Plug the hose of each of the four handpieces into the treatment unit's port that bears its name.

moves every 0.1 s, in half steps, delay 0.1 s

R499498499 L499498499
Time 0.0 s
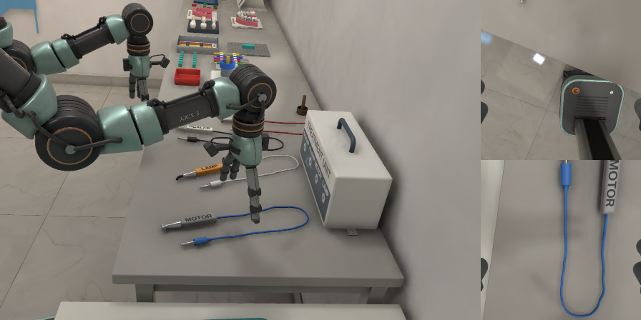C532 R508632429500600500462500592126t500425646i512574647m488574647e435585399 L437632528500600500538500408126t500575645i512426647m488426647e367597499

hold
hold
R497498500 L497498500
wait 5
R497498497500502500500t500501500i500499500m500499500
R492498491500512500500t500509500i500491500m500491500
R483498483501524499500t500512500i500488500m500488500
R475500471501540499500t500511500i500489500m500489500
R467502462499554499500t500508499i500490499m500490499
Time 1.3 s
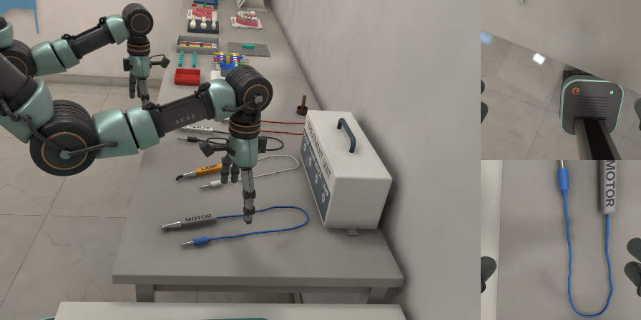C532 R506632427500600501474500597112t500435646i512564647m488564647e433587398 L437632528500600500538500408126t500575645i512426647m488426647e367597499

R461504457499564499500t500507500i500489500m500489500
R460504455501566499500t500506500i500489500m500489500
R460504452500570500500t500506500i500488500m500488500
R460502452500570500500t500507500i500489497m500489497
R460502452499570499500t500508499i500489492m500489492
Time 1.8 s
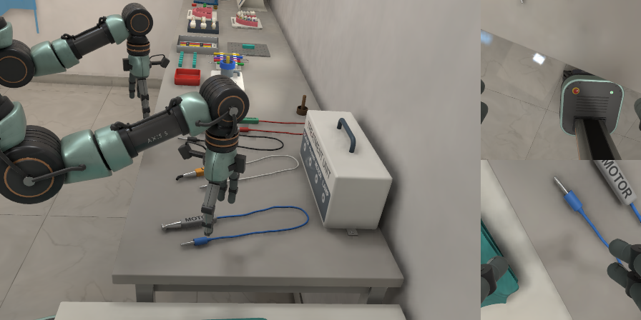C532 R496633415502600500535500594086t500445646i512548647m488548647e424593387 L437632528500600500538500408126t500575645i512426647m488426647e367597499

R459504454499570499500t500508499i500488486m500488486
R460504455500570500500t500509498i500488487m500488487
R460504452500570500500t500509494i500489491m500489491
R460504452499570499500t500509491i500489496m500489496
R459504454497570500500t500511487i500491499m500491499
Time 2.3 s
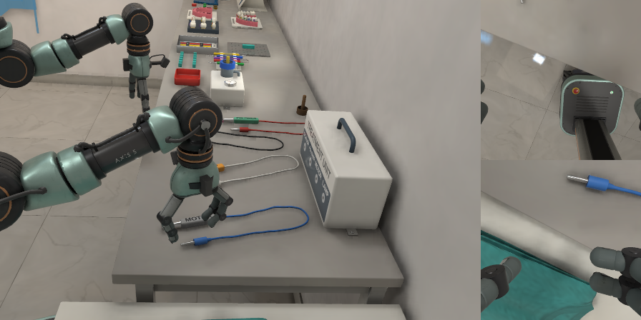C532 R485634402502600498586500552054t500458642i512529631m488529631e415596373 L437632528500600500538500408126t500575645i512426647m488426647e367597499

R460502455499570501500t500511489
R462502454500572500500t500509493
R462504454499570499500t500507498
R460504455499568501500t500505500
R459502454499570501500t500505500
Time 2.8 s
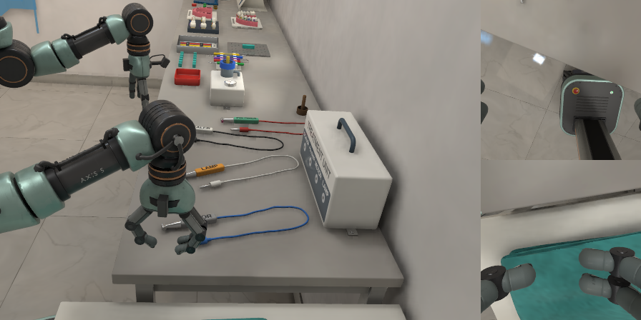C532 R474636390500600496599500489032t500472630i512522631m488522631e407595356 L437632528500600500538500408126t500575645i512426647m488426647e367597499

R460502452499572501500t500504500
R460504452499572501500
R462504454499570501500
R460502455500570500500
R460502455500570500500
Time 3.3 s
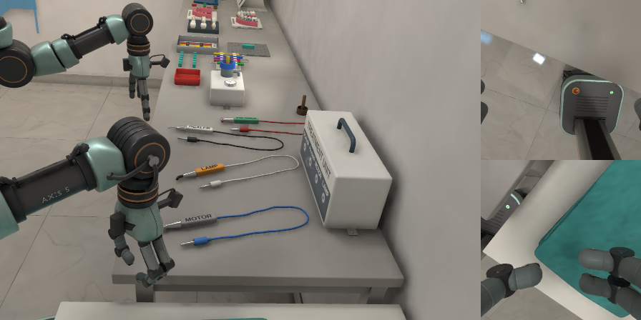C532 R464637377496600496571500430028t500477630i512522631m488522631e402584335 L437632528500600500538500408126t500575645i512426647m488426647e367597499

R461502457499564501500
R468502464500556503500
R477502473501544501500
R483500483500530500500
R489498491
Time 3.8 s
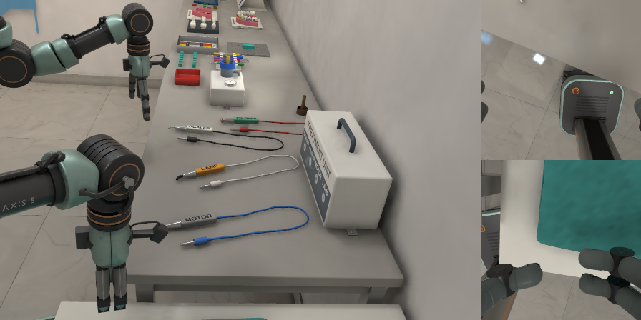C532 R456638367493600498527500404028t500477630i512522631m488522631e404563315 L437632528500600500538500408126t500575645i512426647m488426647e367597499

R496498498500504500500
hold
hold
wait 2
R496496501
R494494500
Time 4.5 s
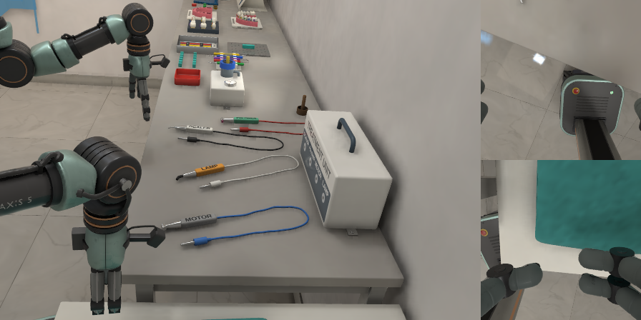C532 R455638366493600499523500403028t500477630i512522631m488522631e405559313 L437632528500600500538500408126t500575645i512426647m488426647e367597499

hold
R497498500
hold
hold
B503502502
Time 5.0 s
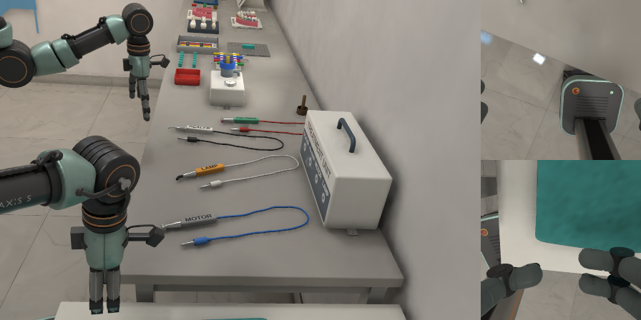C532 R455638366493600499523500403028t500477630i512522631m488522631e405558312 L437632528500600500538500408126t500575645i512426647m488426647e367597499

B512507509
B525515519
B537522527
B545527533
B549530536
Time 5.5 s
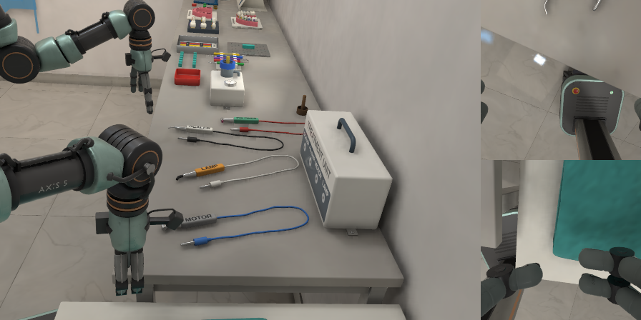C532 R464638379494600499528501404028t500477630i512522631m488522631e418558324 L438630540500600501543501410126t500575645i512426647m488426647e370597509

B548529536
B544527533
B536522528
B526516520
B513508511
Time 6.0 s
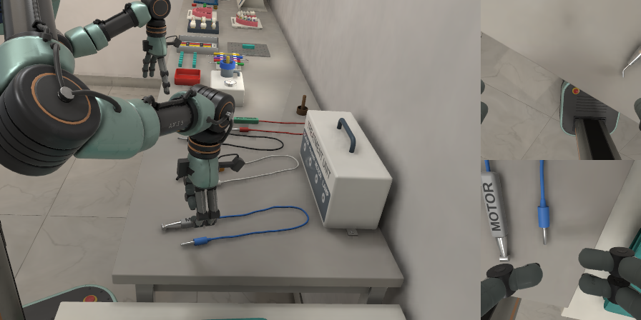C532 R487638420493600497540500408028t500477630i512522631m488522631e447557357 L441632576500600500554500416126t500575645i512426647m488426647e376597534

hold
hold
hold
hold
hold
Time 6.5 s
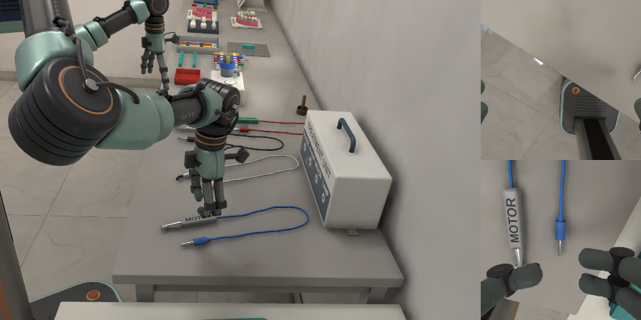C532 R488638424494600497542500409028t500477630i512522631m488522631e451557362 L439631579500600500556500417126t500575645i512426647m488426647e376597537

hold
hold
hold
hold
R497500497
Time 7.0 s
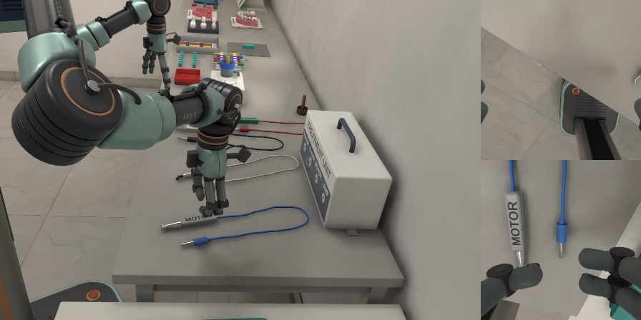C532 R489638425494600497542500409028t500477630i512522631m488522631e451558362 L440632580500600500556500417126t500575645i512426647m488426647e377597538

R499512499
R500530500
R502548496
R500558492
R499552493 L497498500
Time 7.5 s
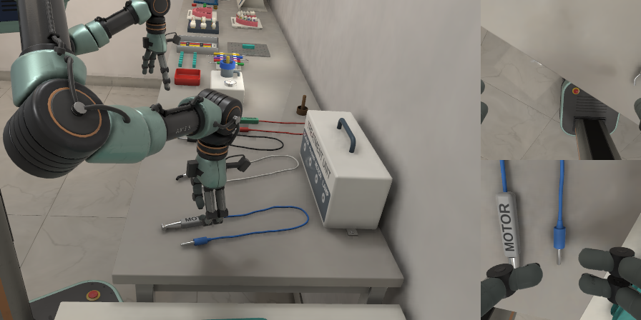C532 R490644424493600497542500409028t500477630i512522631m488522631e445566365 L440632580500600500556500417126t500575645i512426647m488426647e377597538

R497534497
R499516499
R499502499499502499500
R499498501500502500500
hold
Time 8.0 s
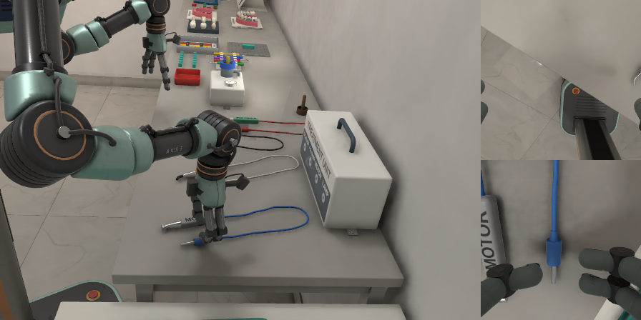C532 R490653423494600497541500409028t500477630i512522631m488522631e439574370 L440632580500600500556500417126t500575645i512426647m488426647e377597538

R497498500
R497500500t500502500i500498500m500498500
R499508501t500504498i500496498m500496498
R500518506t500502500i500499500m500499500
R500524506t500505497i500495498m500495498
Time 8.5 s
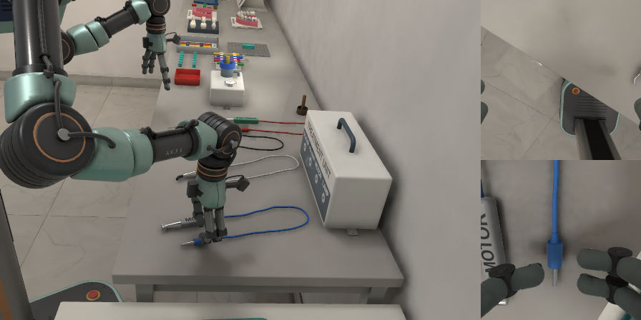C532 R490655423493600497541500409023t500479629i512520630m488520630e439575371 L440631580500600500556500417126t500575645i512426647m488426647e377597538

R500526506t500499501i500501501m500501501
R499526501
R499524501i500502501m500502501
R499518501
R497512500
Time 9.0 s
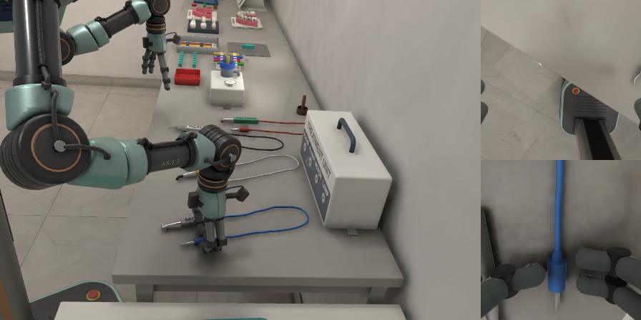C532 R490662424493600497541500409024t500479630i512520631m488520631e435581377 L440632580500600500556500417126t500575645i512426647m488426647e377597538

hold
R497500500
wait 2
Rt500506500i500496500m500496500
Ri500495500m500495500
Rt500506500i500495500m500495500
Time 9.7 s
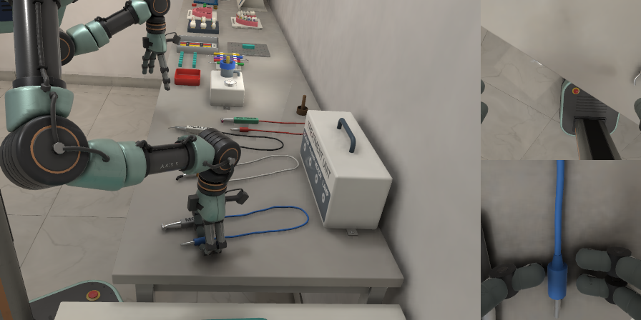C532 R490663424493600497541500409023t500479630i512519631m488519631e434582378 L440632580500600500556500417126t500575645i512426647m488426647e377597538

Rt500504500i500495500m500495500
Ri500495500m500495500
Rt500498500i500495500m500499500
Ri500495500
Rt500503497i500498498m500497498
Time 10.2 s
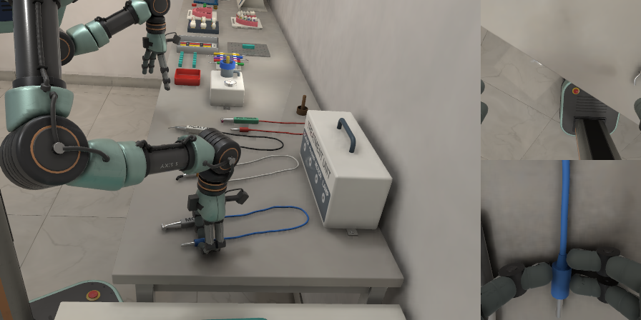C532 R490663424493600497541500409011t500485630i512512631m488514631e435582378 L440632580500600500556500417126t500575645i512426647m488426647e377597538

Rt500510494i500495496m500492496
Rt500516491i500492494m500488494
Rt500515490i500489493m500487493
Rt500514491
Rt500514491i500488494m500487493
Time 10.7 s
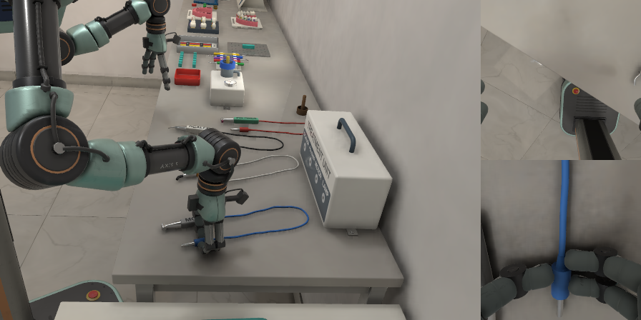C532 R490663424493600497541500409007t500487628i512510630m488512630e434582378 L440632580500600500556500417126t500575645i512426647m488426647e377597538

hold
hold
R499486501500498500500
R501472504499494499500
R504454507499488499500
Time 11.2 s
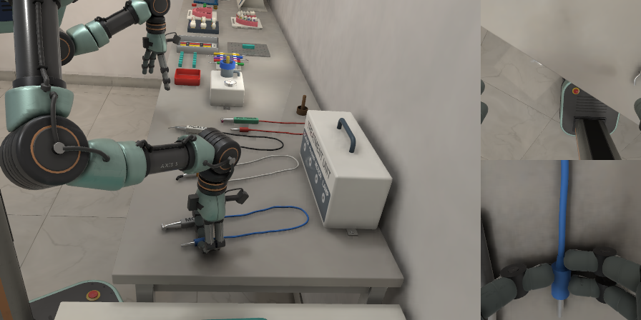C532 R490662424493600497541500409007t500487629i512510630m488512630e435582378 L440632580500600500556500417126t500575645i512426647m488426647e377597538

R507442513500478500500
R515446524501462501500
R525460535500446500500
R529478542500438500500
R527490543500434500500
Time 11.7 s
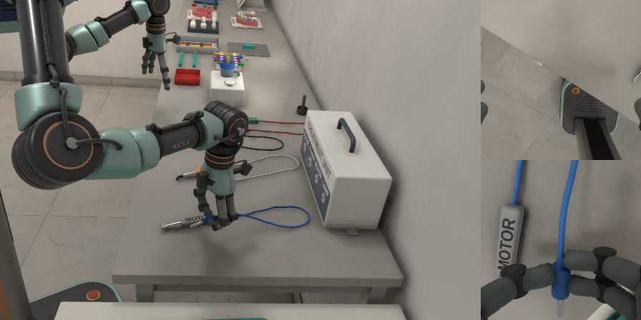C532 R494650430495600495566500425007t500487629i512510630m488512630e440581378 L440631580500600500556500417126t500575645i512426647m488426647e377597538

R527494543499432501500
R527496543497434500500
R527496543499434499500
R529496542500434500500
R527494540500434500500
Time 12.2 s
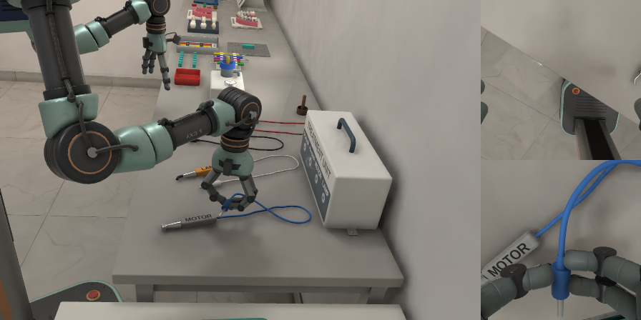C532 R503649441498600492598500478007t500487629i512510630m488512630e441592397 L440632580500600500556500417126t500575645i512426647m488426647e377597538

R529494542499432499500
R527496540499434499500
R527496543500434500500
R529496542500434500500
R527494540500434497500
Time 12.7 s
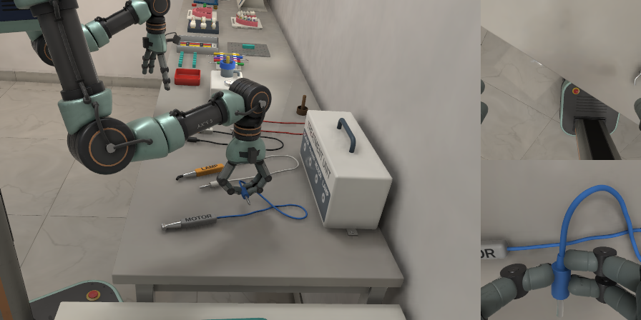C532 R511648453503600492592500540007t500487629i512510630m488512630e444596412 L440632580500600500556500417126t500575645i512426647m488426647e377597538

R527494540500432497500
R527494540499432499500
R527496540500434500500
R530496540500434500500
R533498540501432499500
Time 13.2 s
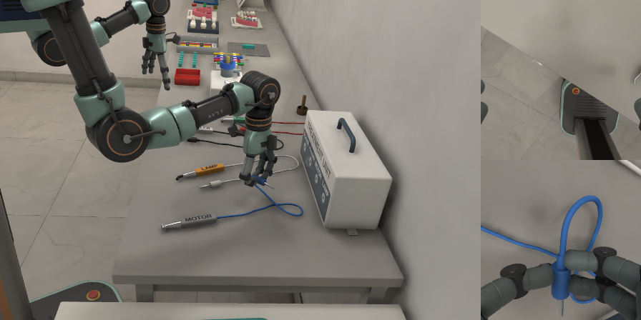C532 R520647464508600495550500586007t500487629i512510630m488512630e449596424 L440632580500600500556500417126t500575645i512426647m488426647e377597538

R536502535500436497500
R543510525499444499500
R548516515500454500500
R542516507501466499500
R530512502501480499500
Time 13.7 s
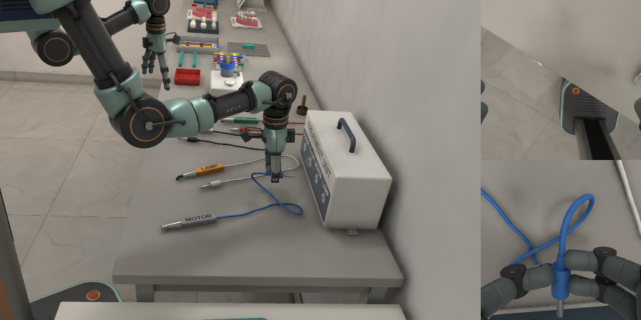C532 R531650473509600500497500600007t500487629i512510630m488512630e457593432 L440632580500600500556500417126t500575645i512426647m488426647e377597538

R516506499500490500500
hold
hold
hold
R507498502t500517489i500487492m500485492
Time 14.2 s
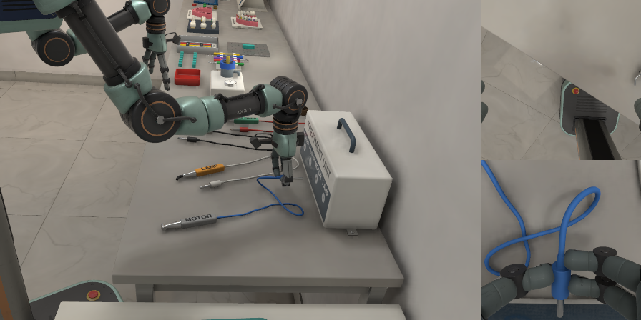C532 R536652473509600501487500599007t500487629i512510630m488512630e461591433 L440632580500600500556500417126t500575645i512426647m488426647e377597538

R516498502t500518488i500485491m500484491
R518498502m500483491
R520496503t500518487
R520496503
R520496500t500519487i500485491
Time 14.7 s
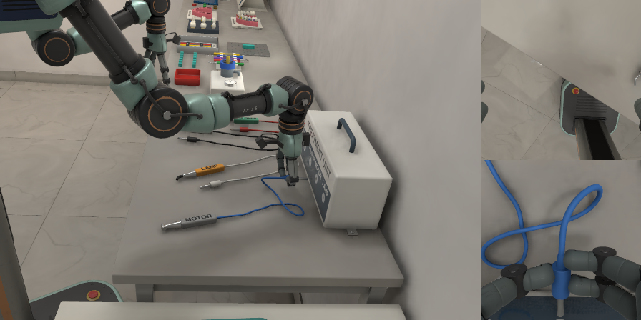C532 R540652474509600501487500599007t500487629i512510630m488512630e464589435 L440632580500600500556500417126t500575645i512426647m488426647e377597538

R520498500
R518498502
R518498502
R520496500
R520496500
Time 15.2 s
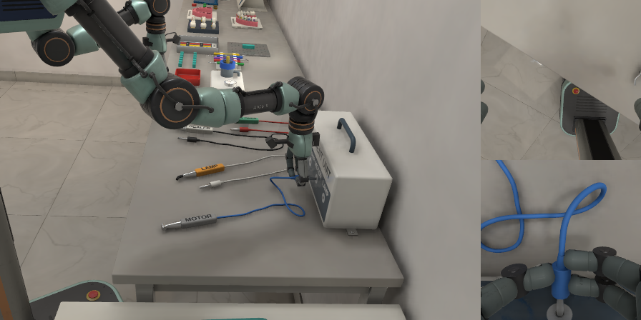C532 R546652475509600501487500599007t500487629i512510630m488512631e470585438 L440632580500600500556500417126t500575645i512426647m488426647e377597538

R520498500
R528496501
R530498502
R535494502
R541494502
